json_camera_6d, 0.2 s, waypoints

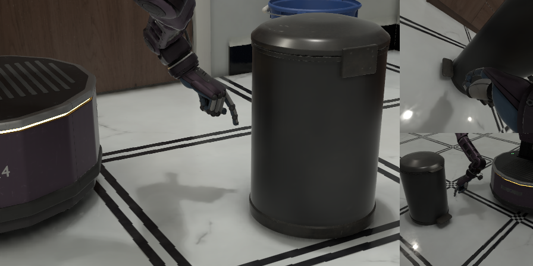R 20 -24 1376, -2 93 37, 97 11 -22, 0, tips 28 66 79, 24 92 102, 5 34 54, -8 32 50, -18 31 46. Camera 622, -2 -94 -35
{"arm": {"position": [0.020, -0.024, 1.376], "rotation": [0.239, -0.354, 0.904, 0.971, 0.107, -0.215], "gripper": 0.000, "thumb": [0.028, 0.066, 0.079], "index": [0.024, 0.092, 0.102], "middle": [0.005, 0.034, 0.054], "ring": [-0.008, 0.032, 0.050], "little": [-0.018, 0.031, 0.046]}}

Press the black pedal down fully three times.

{"arm": {"position": [0.040, -0.012, 1.407], "rotation": [0.380, -0.337, 0.862, 0.925, 0.161, -0.345], "gripper": 0.000, "thumb": [0.028, 0.066, 0.080], "index": [0.024, 0.094, 0.102], "middle": [0.005, 0.034, 0.054], "ring": [-0.008, 0.032, 0.050], "little": [-0.018, 0.031, 0.046]}}
